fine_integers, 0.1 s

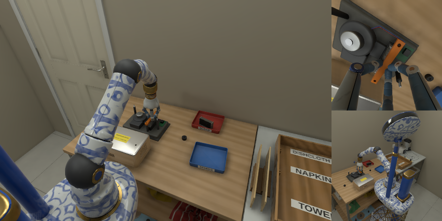R 604 93 95, 1 6 -100, -2 -100 -6, 9, tips 0 -18 146, 6 8 142, -6 8 142. Base. Camera -167 -409 828, 71 37 -60, 43 -90 -5
60388,9284,9460,-30777,282,-145,923,0,-1791,14595,558,823,14219,-573,818,14244,0,0,0

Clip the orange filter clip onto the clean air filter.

60385,9288,8639,-30789,285,-101,0,0,337,13449,-884,-449,13056,887,-551,13064,-5,4,1
